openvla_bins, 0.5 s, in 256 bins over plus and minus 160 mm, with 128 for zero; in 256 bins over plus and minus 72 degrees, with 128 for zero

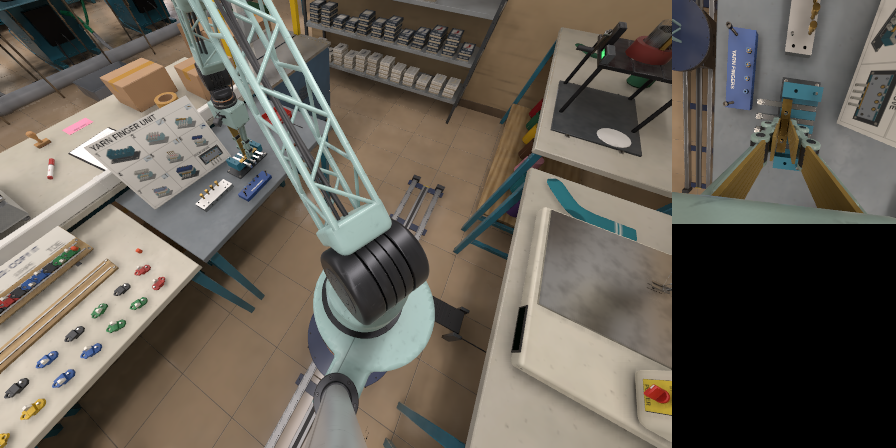R -419 -338 1070, 0 51 86, -86 -44 26, 17. Base. Camera 1653, 0 -51 -86

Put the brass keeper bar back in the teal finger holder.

128 128 129 128 128 128 47 128 128 128
